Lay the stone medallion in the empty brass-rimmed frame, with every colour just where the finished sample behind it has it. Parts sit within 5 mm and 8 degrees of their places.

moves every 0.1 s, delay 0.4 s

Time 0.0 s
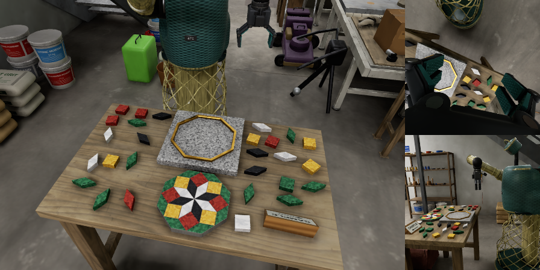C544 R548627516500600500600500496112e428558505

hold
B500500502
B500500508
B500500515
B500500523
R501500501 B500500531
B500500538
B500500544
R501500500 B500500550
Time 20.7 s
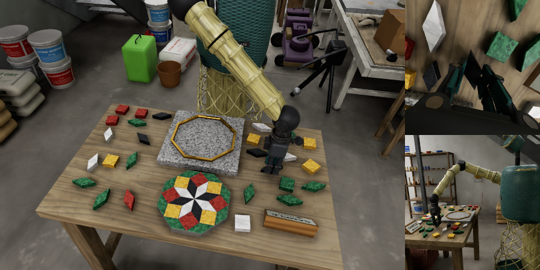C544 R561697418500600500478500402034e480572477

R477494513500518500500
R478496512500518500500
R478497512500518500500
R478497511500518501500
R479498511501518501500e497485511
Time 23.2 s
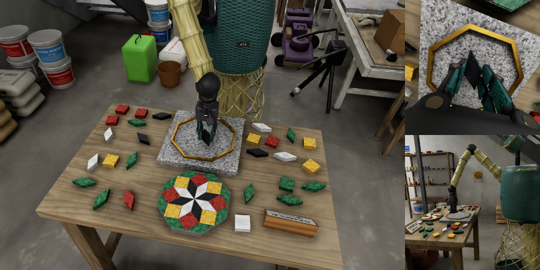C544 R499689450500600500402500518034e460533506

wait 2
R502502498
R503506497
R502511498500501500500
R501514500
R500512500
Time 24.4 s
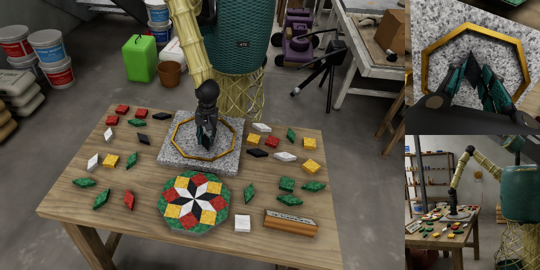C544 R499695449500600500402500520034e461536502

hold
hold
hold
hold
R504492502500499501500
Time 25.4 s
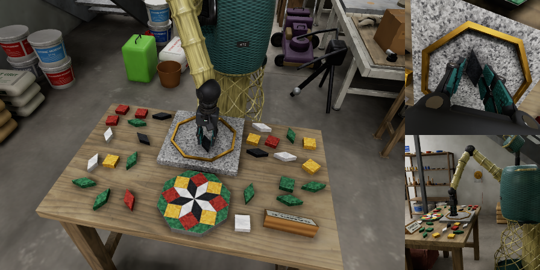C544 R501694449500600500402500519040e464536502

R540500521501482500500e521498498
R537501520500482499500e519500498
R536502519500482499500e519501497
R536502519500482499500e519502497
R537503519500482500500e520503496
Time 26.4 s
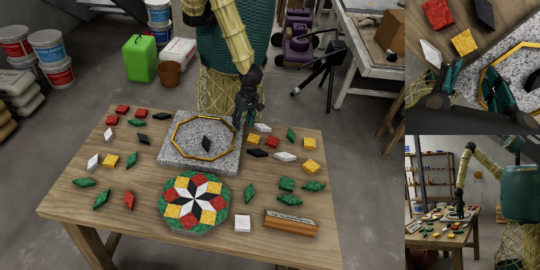C544 R541692471499600500409499459053e485532503

R522506511500493499500
R513505507500496499500
R506503504
hold
hold
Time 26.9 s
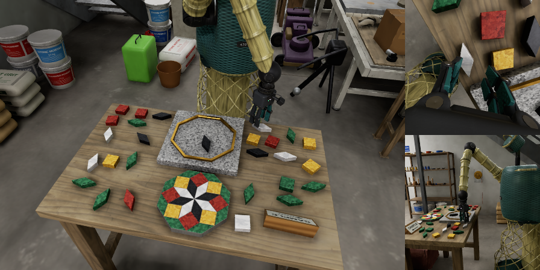C544 R559696481499600500423499436053e500535501

hold
hold
R502504499e505503498
R504509499500499500500e509506496
R504512499e511508495
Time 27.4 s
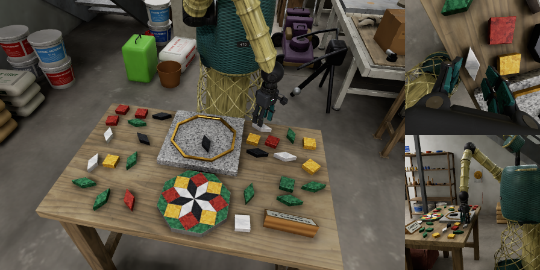C544 R562697483500600500424500434053e504536501

R502513499e511508496
R501511500e510506497
R500509501e507505497
R500505500e504503498
R500502500e502501500
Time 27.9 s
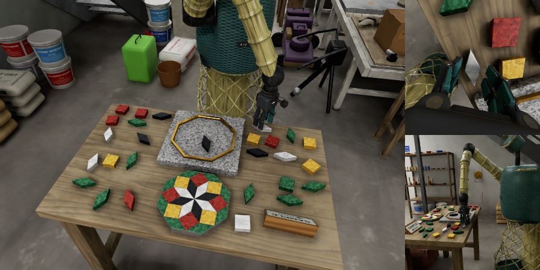C544 R563701482500600500425500434053e506538499

Re501500501
hold
hold
R500500500500500500471
hold
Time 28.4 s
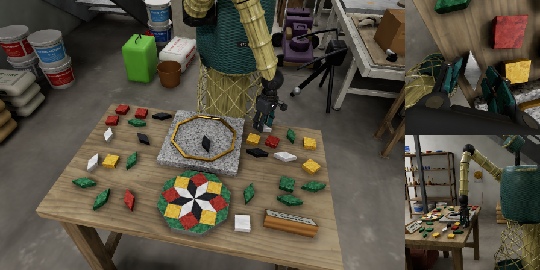C544 R563704482500600500425500434053e510540498

hold
hold
hold
hold
hold
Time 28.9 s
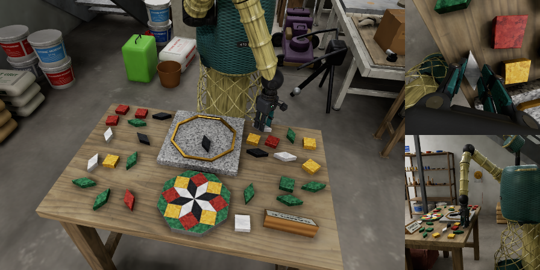C544 R563704482500600500425500434034e510540498

hold
R500490500
R498480499
R490472495500501500500e471485507
R479469490e460484508
R467474484501502500500e452488506
R458482480501503500500
R455489478500503500500
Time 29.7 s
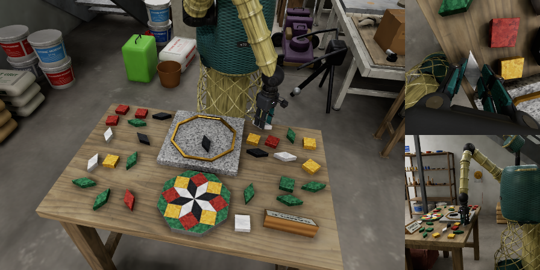C544 R562699482500600500425500434034e506538499

R454493477500503501500
R454496477500503501500e460502503
R453498477500504501500e462503504
R454499477500504501500e463505503
R456500478500503500500e466506503
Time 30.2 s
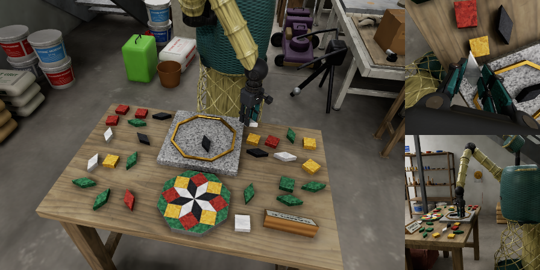C544 R542688472500600500422500437034e481533502

R462502481499502500500e472506502
R469503485499502501500e478506502
R478502489e486505501
R486502493e490503501
R493501497e497501500
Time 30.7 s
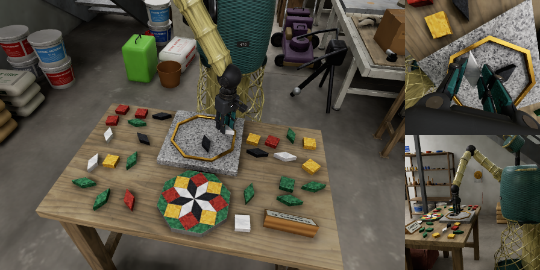C544 R516687459501600501418501442034e458535504

R499500499
hold
hold
hold
R501502500
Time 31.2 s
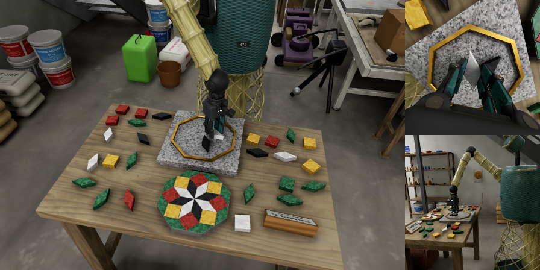C544 R507689455500600500417500444034e450538504

R503505500
R502507500
R501508500
R499507500
R498505499
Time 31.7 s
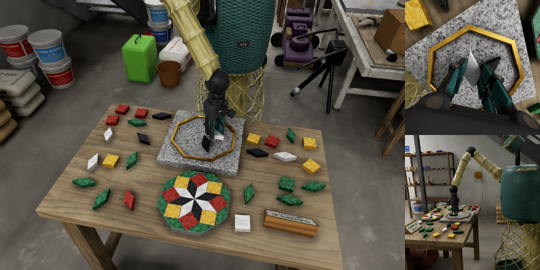C544 R508689454500600500417500444034e450538504

R499504499
R500504500
R500503500
R500502500500500500510
R501500501500500500506
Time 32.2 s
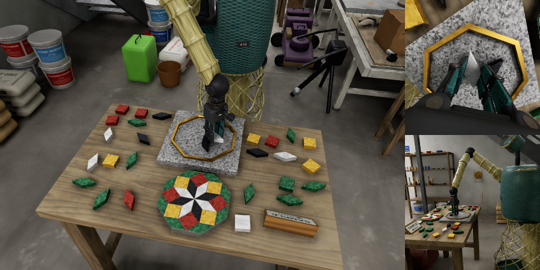C544 R507693454500600500417500444034e452540501

hold
hold
R500500500
hold
hold
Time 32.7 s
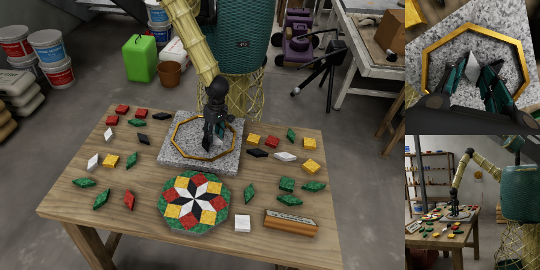C544 R508695454499600500417500444040e452541500

hold
R496494504500499500500
R490490508500498500500
R480489516500496500500e481490517
R470492524500493500513e474490521
R464496528500490500500e468492524
R462498530500488500500e465495525
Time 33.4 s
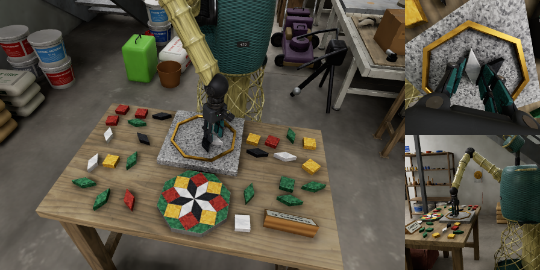C544 R506693455499600500418500443040e451540501

R462499531501487500500e464497526
R461500531501486500500
R461502531501486501500
R461503532500486501500
R461504531500486501500
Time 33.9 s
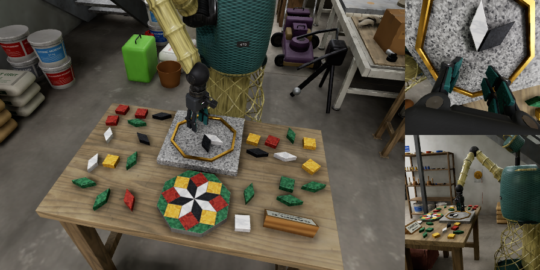C544 R488690469500600500429500429053e436536513

R462504531501486501500e468503531
R463505529501488501500e471503531
R465506528500489501500e474503530
R470507524500491501500e480502524
R475506519501494501500e487502518
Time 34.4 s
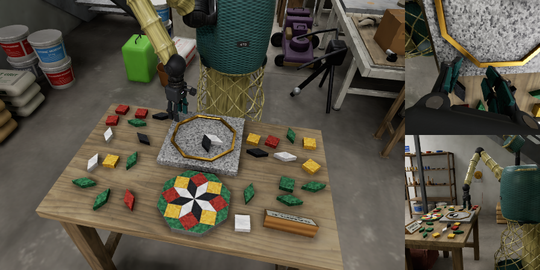C544 R466692486500600499451500413053e415536530

R483505513501497501500e492501512
R489504509501498501500e496500506
R494502504
hold
hold
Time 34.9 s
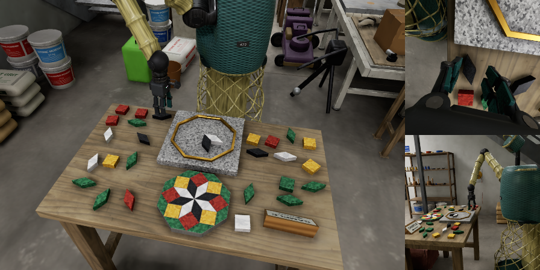C544 R450695499500600500466500406053e401538545

hold
hold
R500504500
R500509500
R500513499
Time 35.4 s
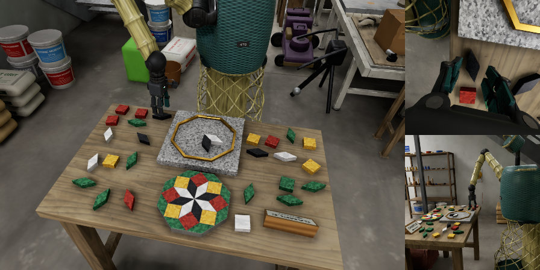C544 R447696501499600500467500406053e400539547

R500514500
R501512500
R501509501
R500505500
R500502500
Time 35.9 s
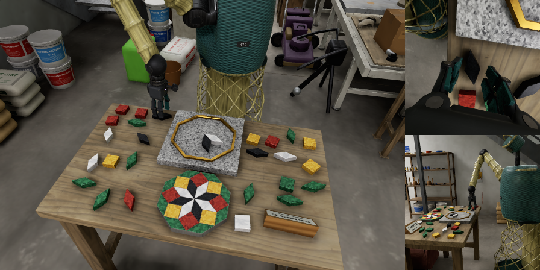C544 R447701500499600501467500406053e400541543

hold
R501500500499500500471
hold
R500499501
hold
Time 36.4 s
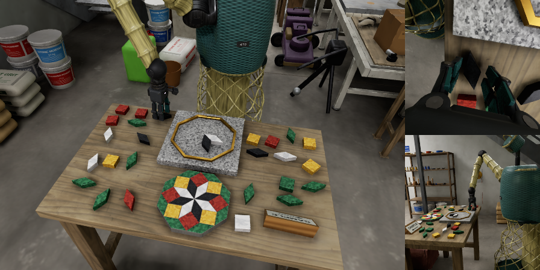C544 R447704500499600501467500406053e400543539

hold
hold
hold
hold
R501499500
hold
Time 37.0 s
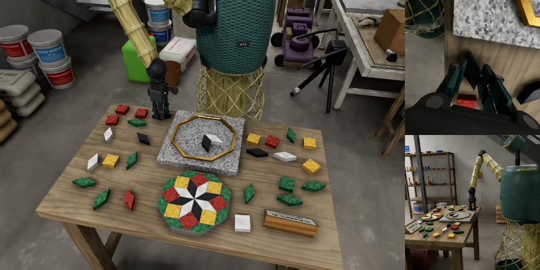C544 R447704500499600500467500406034e400543539

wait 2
R501490501
R502479500
R507469496
R515464491
R527471483501498500500
R538482477501497500500
R544490473500497500500
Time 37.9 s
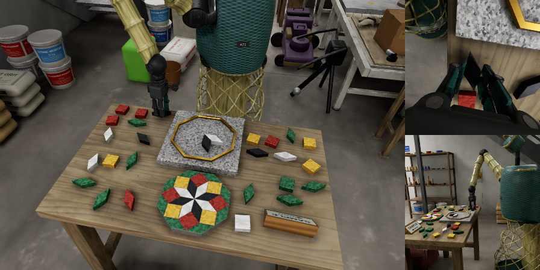C544 R448698500500600500467499406034e401540543

R546494472500497499500
R546496473500497499500
R545498472499496499500e531501464
R546500471499496499500e533503464
R546502472500496499500e532506465
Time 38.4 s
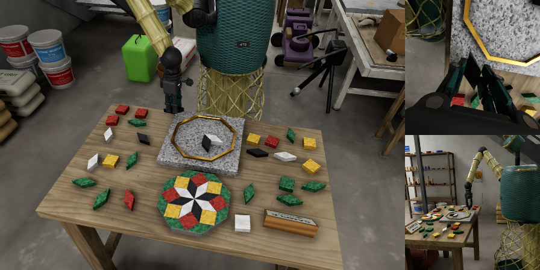C544 R466686489499600500471500404034e409534540

R545503473500497499500
R543503474499497499500
R537504477499497499500
R530504482
R522504487
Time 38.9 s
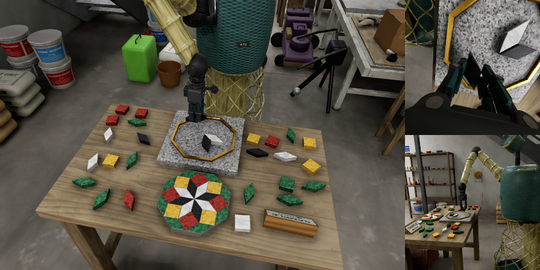C544 R491686474499600501478501403034e427535520

R514503491
R507501496
R502500499500499500500
hold
hold
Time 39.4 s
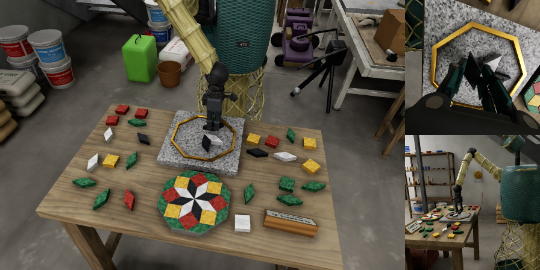C544 R508688464499600500481500402034e441540507

hold
hold
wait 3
R500503500500501500500
R500506499
R500508499
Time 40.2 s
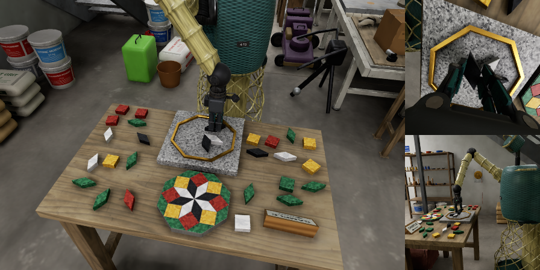C544 R509688464499600500481500402034e442541505

R500508500e507501496
R500507499
R501505498499500500500
R500504499
R500504500
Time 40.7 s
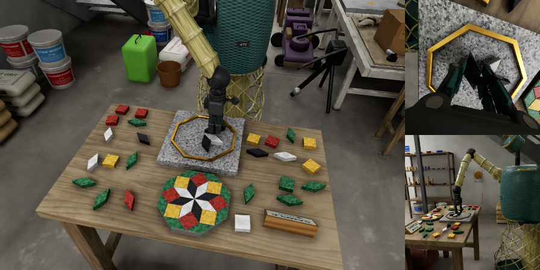C544 R509691463499600501480501402034e443542504

R500503500
R500502500500500500510
R500501500500500500506
hold
hold
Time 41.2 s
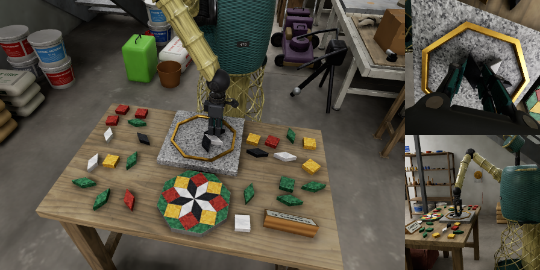C544 R509694463499600500480500402034e445543502

hold
hold
R507493498500501500500
R517488495500502500500
R530489490500504500500
R542493486500506500513
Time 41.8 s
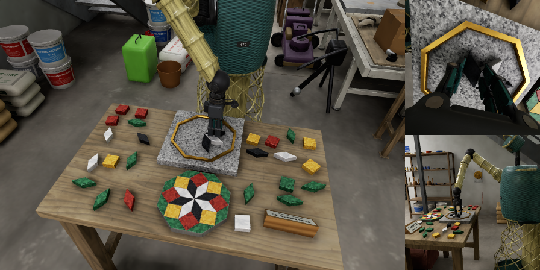C544 R509695463499600500481500402040e445543502

R550497482500507500500e541503484
R552499481500509500500e545505484
R552501482500510500500e545507484
R552502482499510500500e544509485
R553503482499510499500e544511486
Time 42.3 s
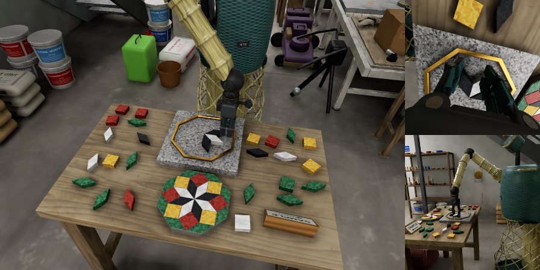C544 R524690458499600500473500404053e453543499

R552504482500510499500e543513488
R551506482500510500500
R550507482499509500500
R544508484499507499500
R535508488499505499500
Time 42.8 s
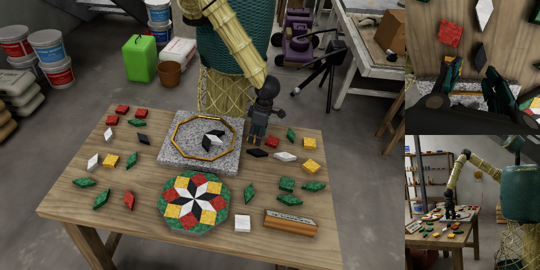C544 R553691448499600501455500411053e478547490

R524506491499503499500e522509497
R515505494e515506498
R507502497499501500500e506503499
Re502501500
R500500500
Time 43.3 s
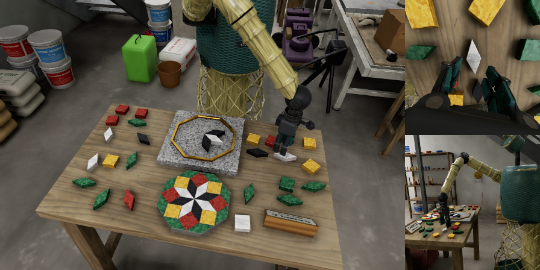C544 R577696440499600501444500417053e499557485

hold
hold
hold
hold
R500504500500499500500
